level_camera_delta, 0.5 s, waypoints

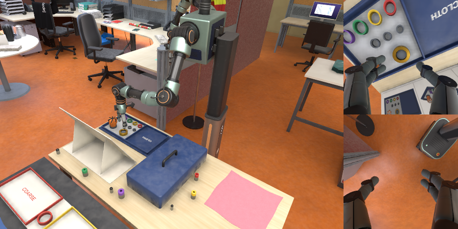R 20 739 1961, 0 100 0, 16 0 -99, 92, tips 0 -57 146, 12 52 147, -12 52 147. L -272 876 1220, -1 100 0, 39 0 -92, 66, tips 0 42 145, 12 -41 147, -12 -40 147. Base. Camera 966, 2 55 84, 100 -4 0

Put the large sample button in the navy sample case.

R500500500500499500466t500515500i500478500m500478500 L501498500500500500501t500500500i500500500m500500500 B500500500
